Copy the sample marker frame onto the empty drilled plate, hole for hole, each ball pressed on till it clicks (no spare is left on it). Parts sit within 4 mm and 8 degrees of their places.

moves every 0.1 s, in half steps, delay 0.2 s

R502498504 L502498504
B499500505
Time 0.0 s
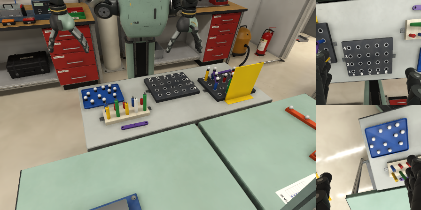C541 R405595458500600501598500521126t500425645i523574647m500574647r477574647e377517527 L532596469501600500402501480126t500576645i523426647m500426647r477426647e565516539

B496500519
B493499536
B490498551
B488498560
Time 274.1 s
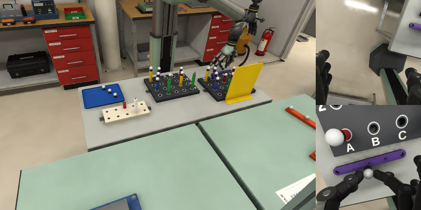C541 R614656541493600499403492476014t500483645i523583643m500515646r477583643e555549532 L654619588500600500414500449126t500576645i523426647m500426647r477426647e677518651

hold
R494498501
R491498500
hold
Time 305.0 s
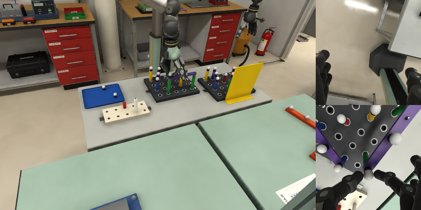C541 R520631473505600497588494453020t500481643i523580644m500518646r477584643e456536509 L654619588500600500414500449126t500576645i523426647m500426647r477426647e677518651

R494472501i500511492m500501500r500510493
R473474499
R448484498i500504496r500503497
R425504495i500503497
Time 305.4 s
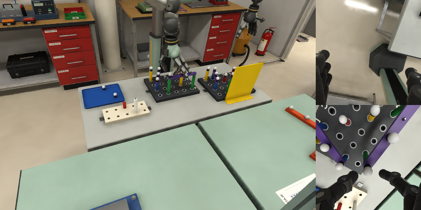C541 R520628473505600497588494453035t500473645i523598633m500526646r477600632e455534510 L654619588500600500414500449126t500576645i523426647m500426647r477426647e677518651

R411522493r500503497
R404532494i500504496r500503498
R406536493498500501500
R409536494r500503497
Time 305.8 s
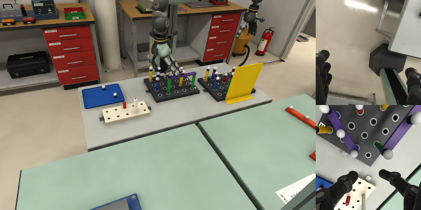C541 R503629472506600498588494453035t500473645i523599632m500526646r477600632e442536517 L654619588500600500414500449126t500576645i523426647m500426647r477426647e677518651

R410536496
R411536493r500501499
R409538494
R412538495
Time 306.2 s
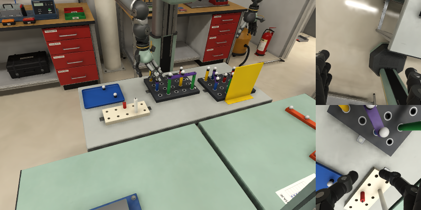C541 R482638470506600497588494453035t500473645i523600632m500526646r477603629e433538524 L654619588500600500414500449126t500576645i523426647m500426647r477426647e677518651

R412538495
R412538495
R416538495499500503500
R425536495
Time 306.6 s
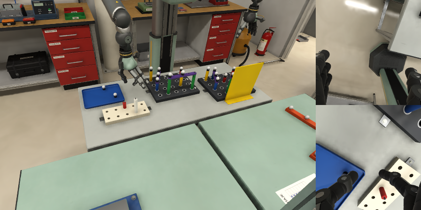C541 R465646468506600497588493453035t500473645i523600632m500526646r477603629e429540528 L654619588500600500414500449126t500576645i523426647m500426647r477426647e677518651

R443532496
R464524499
R481516502
R492508502
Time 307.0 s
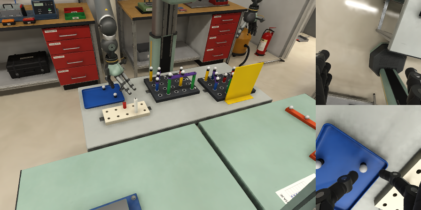C541 R449654467505600497588494453035t500473645i523600632m500526646r477603629e428542530 L654619588500600500414500449126t500576645i523426647m500426647r477426647e677518651

hold
hold
hold
hold
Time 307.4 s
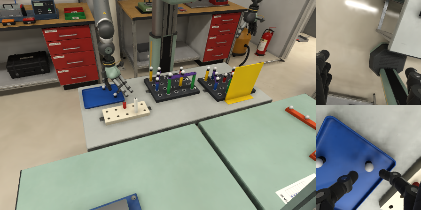C541 R447657467505600497588494453035t500473645i523600632m500526646r477603629e428542529 L654619588500600500414500449126t500576645i523426647m500426647r477426647e677518651

hold
R502496504
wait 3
R505516502t500503500i500503497m500497500e512500488
R507532501t500504500m500496500
R504526500t500504500
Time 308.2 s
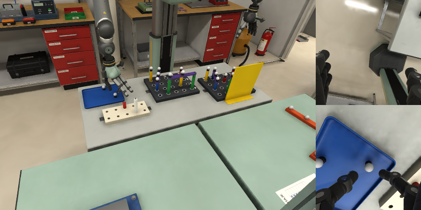C541 R447657467505600497588494452035t500473645i523600632m500526646r477603629e428542529 L654619588500600500414500449126t500576645i523426647m500426647r477426647e677518651

R501514502t500504500m500496500
Rt500504500m500496500
Rt500504500m500496500
Rt500504500m500496500
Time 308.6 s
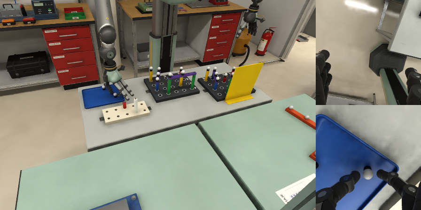C541 R448662466505600497588494452026t500478645i523599633m500521646r477603629e431543527 L654619587500600500414500449126t500576645i523426647m500426647r477426647e677518651

Rt500504500m500496500
Rt500504500m500496500
Rt500504500m500496500
Rt500504500m500496500
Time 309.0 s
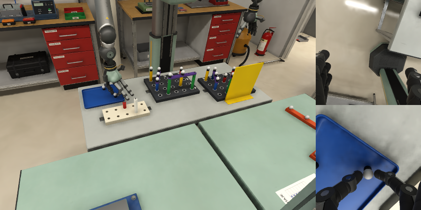C541 R448662467505600497588494452017t500482645i523599633m500517646r477603629e431543527 L654619588500600500414500449126t500576645i523426647m500426647r477426647e677518651

Rt500502500i500503497m500496499r500499501
Rt500504498i500500499m500492497r500494505
Ri500497502
Rt500506498i500496503m500491497r500494505
Ri500497502r500494505
R502496504r500494505
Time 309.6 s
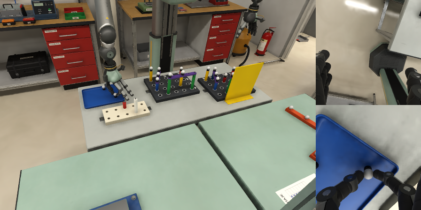C541 R448662467505600497588494452014t500483645i523595635m500515646r477599632e431543527 L654619588500600500414500449126t500576645i523426647m500426647r477426647e677518651

R502484504i500501499r500493505
R503468503
R511448504500504500500
R521434508i500503498r500497502
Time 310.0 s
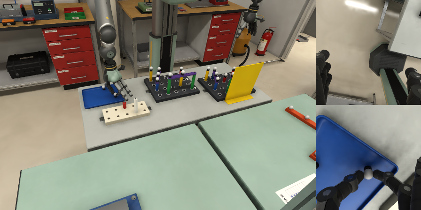C541 R448661467505600497588494453014t500484645i523588640m500515646r477592638e430543527 L654619588500600500414500449126t500576645i523426647m500426647r477426647e677518651

R542426509500504500500
R561426513500504500500
R576434516500504500500
R583446517500504500500
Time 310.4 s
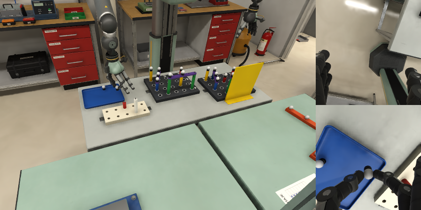C541 R453648467505600497587494450014t500484645i523588641m500515646r477588640e426540531 L654619588500600500414500449126t500576645i523426647m500426647r477426647e677518651

R592454517502504499500
R594462518502504499500
R594466518502504499500e531488468
R595470520500504500500e539488464
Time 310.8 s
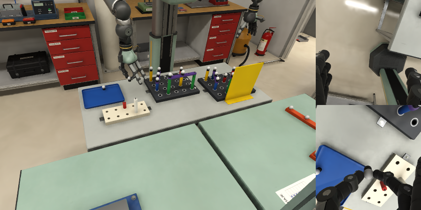C541 R473635471505600497585494447014t500484645i523589640m500515646r477587641e429538528 L654619588500600500414500449126t500576645i523426647m500426647r477426647e677518651

R597470519499504498500e541488465
R598472521501504497500
R592472519502504499500
R592472519500504500500
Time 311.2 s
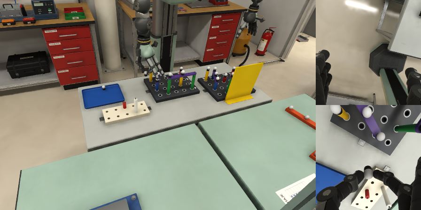C541 R491629474505600496583494445014t500484645i523589640m500515646r477587641e435536523 L654619588500600500414500449126t500576645i523426647m500426647r477426647e677518651

R597472519500504500500
R595472520502504499500e570478461
R598474521502504499500e577460462
R598476521499504498500e580458467
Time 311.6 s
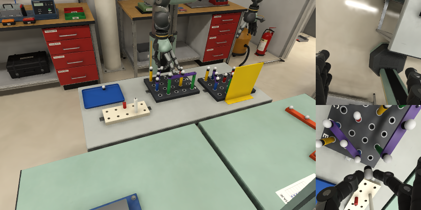C541 R514623478505600496581494442014t500484645i523589640m500515646r477587641e450532512 L654619588500600500414500449126t500576645i523426647m500426647r477426647e677518651

R595486520499504498500e581474471
R595494520e589476474
R578512517502504499500e581484480
R556526512
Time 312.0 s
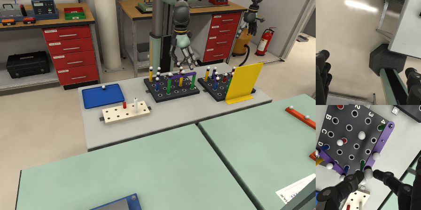C541 R533619481505600496580494440014t500484645i523589640m500515646r477587641e463526507 L654619588500600500414500449126t500576645i523426647m500426647r477426647e677518651

R528528507500504500500
R509524505
R499512503
R496504502
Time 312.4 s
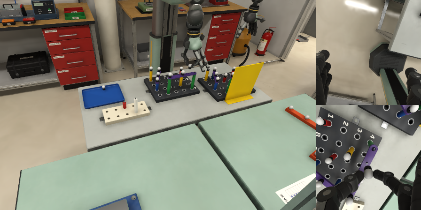C541 R546624483504600496578495438014t500484645i523589640m500515646r477587641e476526504 L654620588500600500414500449126t500576645i523426647m500426647r477426647e677518651

hold
hold
hold
hold
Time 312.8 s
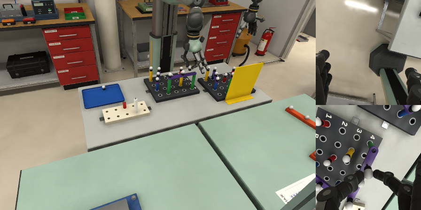C541 R546626483504600496578494437014t500484645i523589640m500515646r477587641e477527504 L654619588500600500414500449126t500576645i523426647m500426647r477426647e677518651

hold
R496498500
hold
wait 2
R499506503
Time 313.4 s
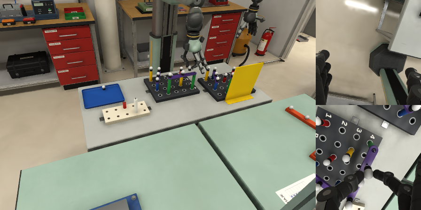C541 R546626483504600496578494437014t500484645i523589640m500515646r477587641e476527504 L654619588500600500414500449126t500576645i523426647m500426647r477426647e677518651

R499514503
R497516503
R496514502
R496514502
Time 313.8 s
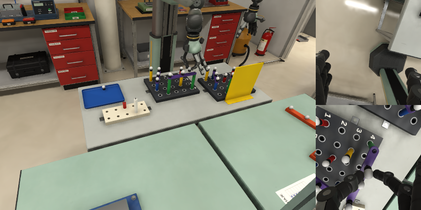C541 R546628483504600496578494437014t500484645i523589640m500515646r477587641e477528503 L654619588500600500414500449126t500576645i523426647m500426647r477426647e677518651

R499514503
R499510503
hold
hold
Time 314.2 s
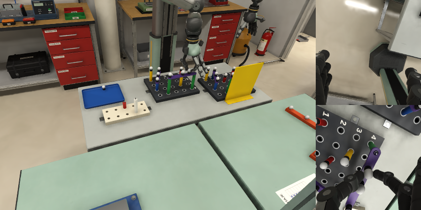C541 R546631483504600496578494437014t500484645i523589640m500515646r477587641e477529503 L654619588500600500414500449126t500576645i523426647m500426647r477426647e677518651

Rt500510496i500504497m500484493r500501499
Rt500518492m500473487
Rt500522489i500502498m500468482r500499500
R498500501t500523489i500501499m500466481r500496502
Rr500495503
Ri500502499r500494503
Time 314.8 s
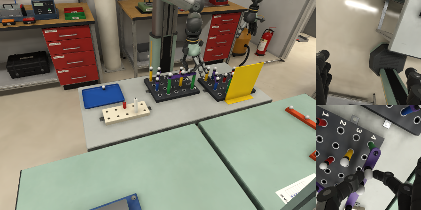C541 R546631483504600496578494437012t500485644i523589640m500514646r477587641e477530503 L654619588500600500414500449126t500576645i523426647m500426647r477426647e677518651

hold
hold
Rt500522489r500497501
hold
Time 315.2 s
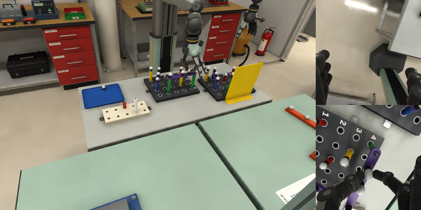C541 R546631483504600496578494437012t500485644i523587641m500514646r477581644e477530503 L654619588500600500414500449126t500576645i523426647m500426647r477426647e677518651

hold
R498510501
R498520501
R496526502
R496530502t500523489m500464480
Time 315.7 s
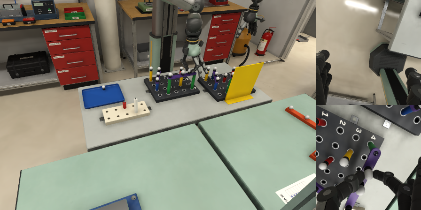C541 R546631483505600496578494437012t500485644i523589640m500515646r477578645e477530503 L654619588500600500414500449126t500576645i523426647m500426647r477426647e677518651

R496530502t500523488m500463478
R496526502t500525487m500461476
R496514502m500460475
R495500503t500528485m500457472
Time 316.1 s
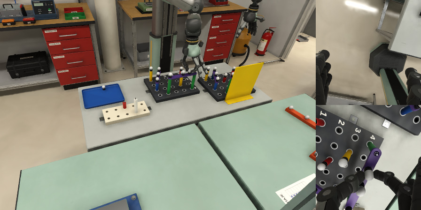C541 R546632483505600495578493437012t500486643i523589640m500515645r477578645e478531503 L654619588500600500414500449126t500576645i523426647m500426647r477426647e677518651

R495500504t500529483m500455469
R497500503
Rt500529483m500456470
Rt500529484m500457471
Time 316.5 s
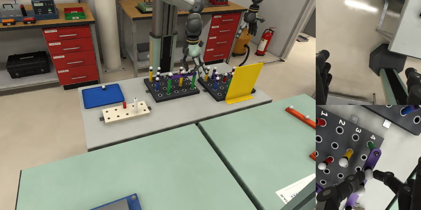C541 R546631483504600496578494437011t500486643i523589640m500514645r477578645e477530503 L654620587500600500414500449126t500576645i523426647m500426647r477426647e677518651

hold
hold
R498496501
R498492501
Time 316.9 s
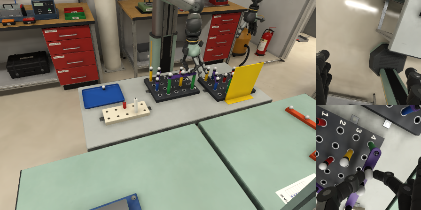C541 R546631483504600496578494437011t500486643i523589640m500515645r477578645e477530503 L654619588500600500414500449126t500576645i523426647m500426647r477426647e677518652

hold
Rt500528484m500458472
hold
hold
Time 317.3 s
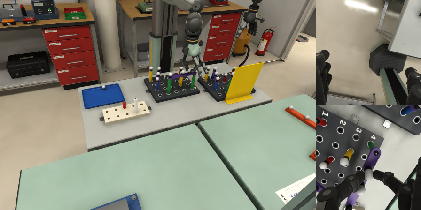C541 R546631483504600496578494437011t500486643i523589640m500514645r477578645e477530503 L654619588500600500414500449126t500576645i523426647m500426647r477426647e677518651

R499502503
R499506503
hold
hold
hold
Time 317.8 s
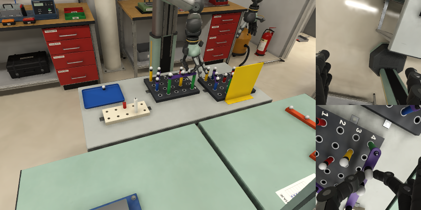C541 R546631483504600496578494437011t500486643i523589640m500515645r477578645e477530503 L654619588500600500414500449126t500576645i523426647m500426647r477426647e677518651

Rt500515494m500476490
R498500501t500500501m500499500
Rt500499500m500501500
hold
Rt500500499
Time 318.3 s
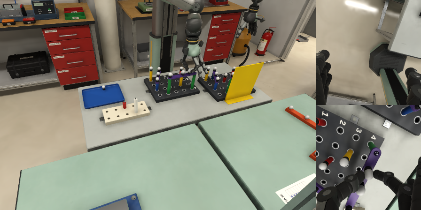C541 R546631483504600496578494437014t500484644i523589640m500516646r477578645e477530503 L654619588500600500414500449126t500576645i523426647m500426647r477426647e677518651

Rt500499499m500500499
Rt500495500m500504500r500502499
R499498503t500489500i500506495m500509500r500512494
R498496501t500488501i500509493m500510501r500514492
R498490501t500492501i500507495m500506501r500514492
R498478501t500497501i500507495r500513491e498486501
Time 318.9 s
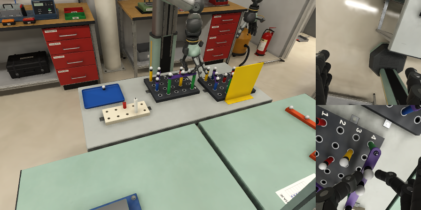C541 R546632483504600496578494437023t500480644i523589640m500520646r477581644e477530503 L654619588500600500414500449126t500576645i523426647m500426647r477426647e677518651

R496466502i500510492r500511492e496480502
R488450503500496500500i500507494r500508494e486476504
R473438504500488500500i500504496e471470509
R441450501500482500500i500503497r500502498e448476515
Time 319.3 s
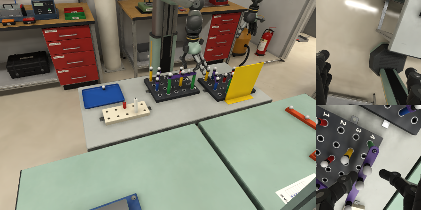C541 R546627483504600496578494437036t500472645i523597634m500526647r477598633e476528504 L654619588500600500414500449126t500576645i523426647m500426647r477426647e677518652

R412472501500480500500i500504496
R398496499500478500500i500503498
R396516500498478501500r500503497
R399526501498478501500i500504496
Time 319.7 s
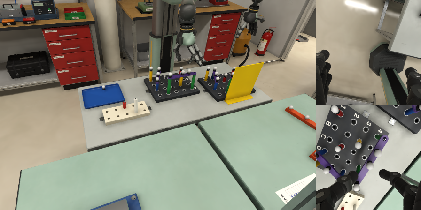C541 R534617483505600496585494447036t500473645i523598633m500526647r477601631e463523507 L654619588500600500414500449126t500576645i523426647m500426647r477426647e677518651

R401530500500476500500i500503498
R401534500501476502500
R403534501499478503500
R402534502498478501500
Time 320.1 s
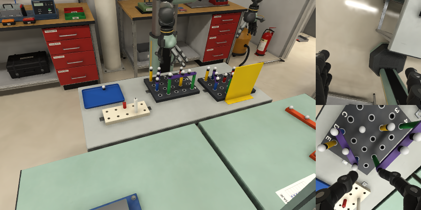C541 R512622483506600497593493463036t500473645i523602630m500526647r477600631e445528516 L654619588500600500414500449126t500576645i523426647m500426647r477426647e677518651

R400536502500478500500
R402534502500478500500
R401534500499476503500
R401534500499476503500
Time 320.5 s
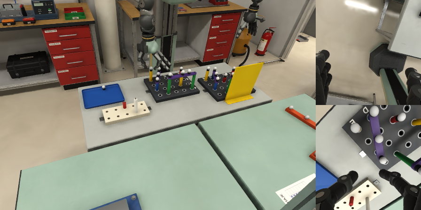C541 R491630483507600499598493479036t500473645i523602630m500526647r477600631e431534526 L654619588500600500414500449126t500576645i523426647m500426647r477426647e677518651

R403534501498478501500
R402534502498478501500
R402532502498476501500
R400534502501476502500
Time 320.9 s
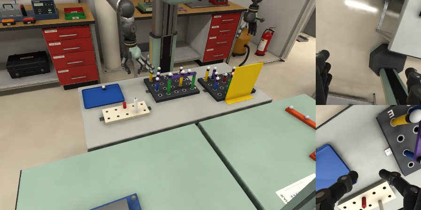C541 R470638483507600500600493496036t500473645i523601630m500526647r477600631e422538536 L654619588500600500414500449126t500576645i523426647m500426647r477426647e677518651

R403534501501478502500
R402536502499478503500
R408536501498476501500
R419534502498476501500
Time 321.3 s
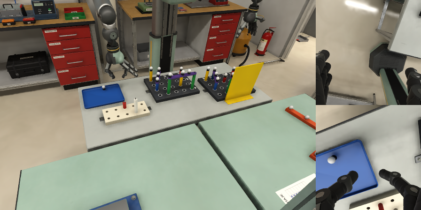C541 R448646483506600502599493513036t500473645i523601630m500526647r477600631e418540542 L654619588500600500414500449126t500576645i523426647m500426647r477426647e677518651

R437528503498478501500
R457524502498480501500
R478516501500486500500
R492508502501492502500
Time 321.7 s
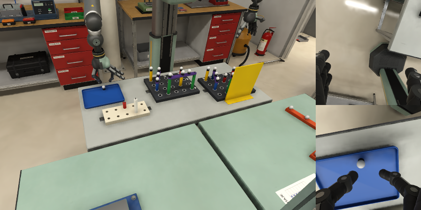C541 R431654483506600502595493530036t500473645i523601630m500526647r477600631e417540543 L654619588500600500414500449126t500576645i523426647m500426647r477426647e677518651

hold
hold
R502496504
hold
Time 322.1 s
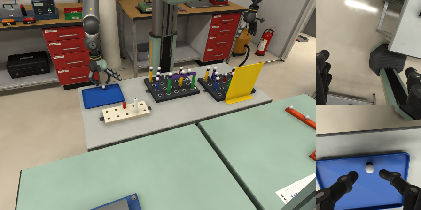C541 R427657483506600503593494537036t500473645i523601630m500526647r477600631e419540541 L654619587500600500414500449126t500576645i523426647m500426647r477426647e677518651

hold
R502498504
R503498503
hold
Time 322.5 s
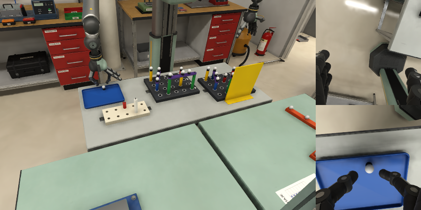C541 R428657483506600503593494537036t500473645i523601630m500526647r477600631e418540541 L654619588500600500414500449126t500576645i523426647m500426647r477426647e677518651

R502496504
hold
hold
R503516501t500503500m500496500r500502498
